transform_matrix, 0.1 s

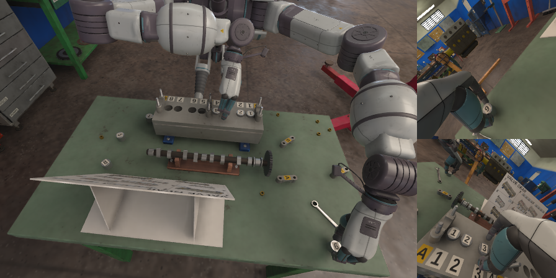R 615 71 125, -1 -9 -100, 99 -14 0, 28, tips 21 26 153, 21 94 155, 9 54 92. L 1030 409 33, 3 10 -99, -95 32 0, 12, tips 22 -35 153, 24 -81 154, 9 -54 83. Base. Camera 1171 38 651, -61 -3 -79, -9 100 3
right matrix: 0.137 0.990 -0.013 0.615 0.986 -0.138 -0.094 0.071 -0.095 0.000 -0.995 0.125; gripper: 0.028; thumb: 0.021 0.026 0.153; index: 0.021 0.094 0.155; middle: 0.009 0.054 0.092
left matrix: -0.314 -0.949 0.030 1.030 -0.943 0.316 0.102 0.409 -0.107 0.004 -0.994 0.033; gripper: 0.012; thumb: 0.022 -0.035 0.153; index: 0.024 -0.081 0.154; middle: 0.009 -0.054 0.083
base: 0.000 0.000 0.000

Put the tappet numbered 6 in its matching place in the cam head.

right matrix: 0.137 0.990 -0.015 0.614 0.986 -0.138 -0.094 0.071 -0.095 -0.002 -0.995 0.126; gripper: 0.027; thumb: 0.022 0.025 0.153; index: 0.021 0.092 0.155; middle: 0.009 0.055 0.092
left matrix: -0.314 -0.949 0.030 1.030 -0.943 0.316 0.103 0.409 -0.107 0.004 -0.994 0.033; gripper: 0.000; thumb: 0.023 -0.045 0.150; index: 0.025 -0.070 0.152; middle: 0.009 -0.054 0.080
